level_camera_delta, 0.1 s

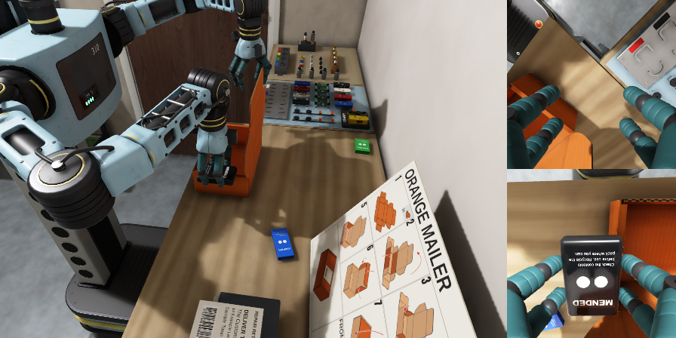R -89 525 589, -1 100 -1, 16 1 99, 51, tips 19 -33 131, 19 34 131, -19 34 131, -19 -33 131. L -10 465 940, 0 100 0, 82 0 57, 60, tips 18 38 131, 19 -38 131, -19 -37 131, -19 37 131. Base. Camera 634, 0 66 75, 100 0 0

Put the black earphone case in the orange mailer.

R516495567500501499485t500510498i500485497m500486498r500514497 L500500500500500500501t500500500i500500500m500500500r500500500 B500500500
